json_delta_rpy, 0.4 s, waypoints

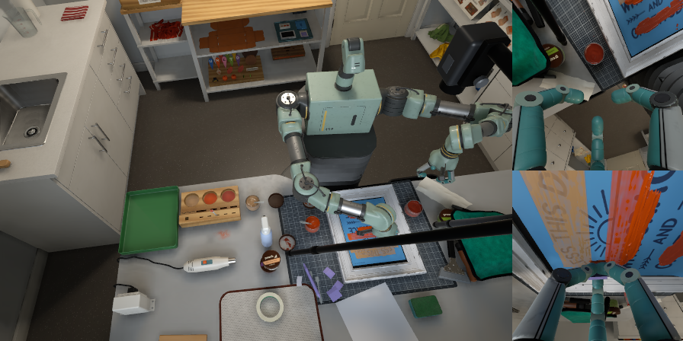R 512 164 47, -3 34 -94, -91 38 17, 1, tips 0 -8 146, 6 1 146, -10 6 147. L 330 328 221, 0 0 -100, 10 -100 0, 44, tips 0 30 133, 26 -15 133, -26 -15 133. Base. Camera 950 -287 1280, -53 -5 -84, 0 100 -7

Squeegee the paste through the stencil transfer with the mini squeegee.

{"right": {"position": {"x": 5.9, "y": -60.4, "z": -5.6}, "rotation": {"roll": -0.1, "pitch": 0.1, "yaw": 0.0}, "grip": 0.06, "thumb": {"thumb_x": 0.0, "thumb_y": 14.8, "thumb_z": -8.9}, "index": {"index_x": -19.0, "index_y": -9.0, "index_z": -13.0}, "middle": {"middle_x": 21.9, "middle_y": -14.1, "middle_z": -15.0}}, "left": {"position": {"x": 1.1, "y": 1.3, "z": -1.0}, "rotation": {"roll": 0.0, "pitch": 0.1, "yaw": 0.0}, "thumb": {"thumb_x": 0.0, "thumb_y": -0.1, "thumb_z": 0.0}, "index": {"index_x": 0.3, "index_y": -0.1, "index_z": 0.1}, "middle": {"middle_x": -0.2, "middle_y": -0.2, "middle_z": 0.1}}, "base": {"forward": 0.0, "left": 0.2, "turn_left": 0.0}}
